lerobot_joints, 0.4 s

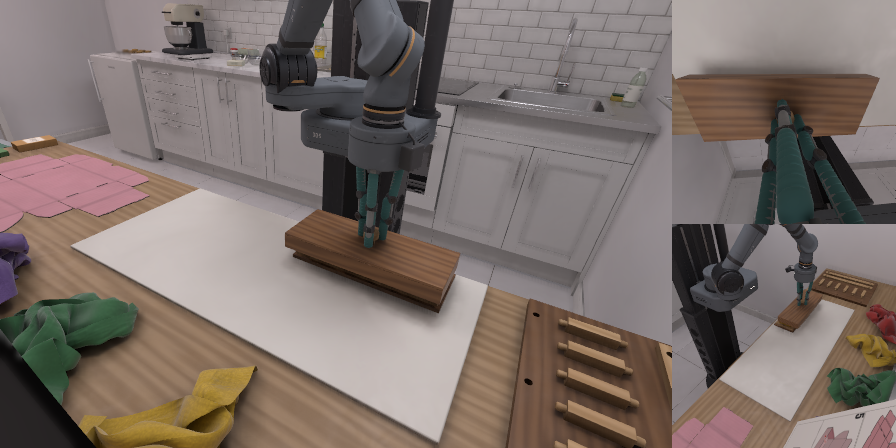R joints 30 -89 32 107 -12 48 3, 381 234 99, -1 0 -100, 68 -73 -1, 27. Torso joints 745. Camera 901 440 437, -76 -41 -50, -49 87 4
{"j1.pos": 29.7, "j2.pos": -88.7, "j3.pos": 32.2, "j4.pos": 106.7, "j5.pos": -11.8, "j6.pos": 48.0, "j7.pos": 2.8, "grip.pos": 21, "t1.pos": 745.0}

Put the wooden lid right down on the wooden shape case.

{"j1.pos": 30.5, "j2.pos": -92.5, "j3.pos": 31.3, "j4.pos": 109.8, "j5.pos": -11.0, "j6.pos": 45.3, "j7.pos": 6.5, "grip.pos": 15, "t1.pos": 745.1}
